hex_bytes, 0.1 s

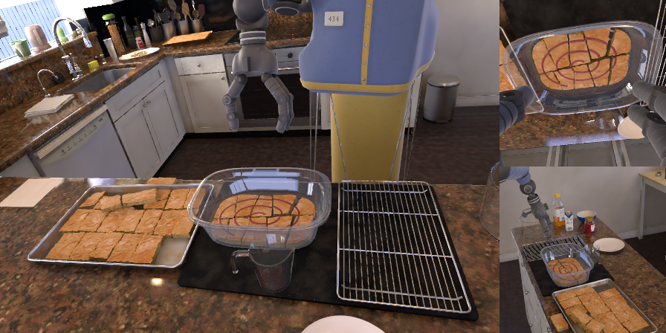R -34 350 715, -8 95 -30, 92 -5 -40, 109, tips 0 -67 177, 15 65 178, -15 65 178. Base. Camera 615, -9 55 83, 99 15 0

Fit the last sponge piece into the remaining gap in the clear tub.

done
